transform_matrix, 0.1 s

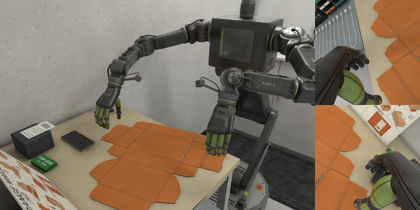R 661 -232 896, 0 3 -100, 97 26 1, 70, tips 15 5 125, 21 90 126, 4 90 125, -12 91 122, -28 93 108. L 541 177 913, -19 -5 -98, -95 -23 19, 73, tips 15 -3 124, 21 -91 125, 4 -91 125, -12 -91 122, -28 -93 108. Base. Camera 1175 509 1402, -65 -61 -44, -68 73 -2
right matrix: -0.262 0.965 0.001 0.661 0.965 0.261 0.027 -0.232 0.026 0.008 -1.000 0.896; gripper: 0.070; thumb: 0.015 0.005 0.125; index: 0.021 0.090 0.126; middle: 0.004 0.090 0.125; ring: -0.012 0.091 0.122; little: -0.028 0.093 0.108
left matrix: 0.233 -0.954 -0.187 0.541 -0.972 -0.228 -0.048 0.177 0.003 0.193 -0.981 0.913; gripper: 0.073; thumb: 0.015 -0.003 0.124; index: 0.021 -0.091 0.125; middle: 0.004 -0.091 0.125; ring: -0.012 -0.091 0.122; little: -0.028 -0.093 0.108
base: 0.000 0.000 0.000

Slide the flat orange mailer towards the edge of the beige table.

right matrix: -0.293 0.944 -0.155 0.667 0.956 0.290 -0.044 -0.236 0.004 -0.160 -0.987 0.879; gripper: 0.072; thumb: 0.015 0.003 0.125; index: 0.021 0.091 0.126; middle: 0.004 0.091 0.125; ring: -0.012 0.092 0.122; little: -0.027 0.093 0.108
left matrix: 0.275 -0.938 -0.210 0.547 -0.961 -0.268 -0.062 0.150 0.002 0.219 -0.976 0.886; thumb: 0.015 -0.002 0.124; ring: -0.012 -0.092 0.122; little: -0.027 -0.093 0.108
